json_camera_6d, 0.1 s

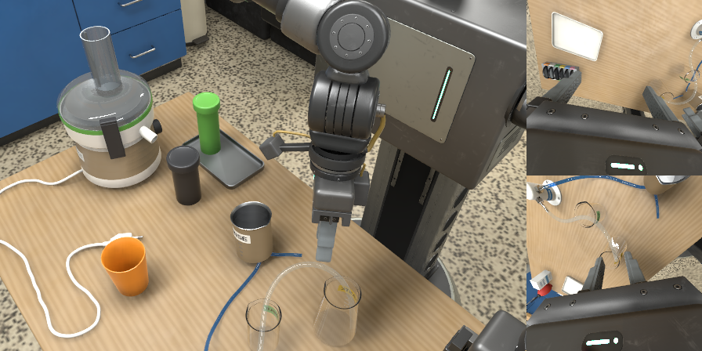R 85 92 679, -4 84 54, 11 -53 84, 36. L 211 227 436, -1 69 72, -70 -52 49, 110. Camera 722, 1 -69 -72
{"right": {"position": [0.085, 0.092, 0.679], "rotation": [-0.993, -0.097, 0.074, 0.115, -0.533, 0.838], "gripper": 0.036}, "left": {"position": [0.211, 0.227, 0.436], "rotation": [-0.710, 0.503, -0.492, -0.704, -0.515, 0.489], "gripper": 0.110}}

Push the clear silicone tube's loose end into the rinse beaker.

{"right": {"position": [0.084, 0.095, 0.681], "rotation": [-0.993, -0.096, 0.071, 0.111, -0.533, 0.839], "gripper": 0.036}, "left": {"position": [0.211, 0.227, 0.436], "rotation": [-0.710, 0.503, -0.493, -0.704, -0.515, 0.489], "gripper": 0.110}}
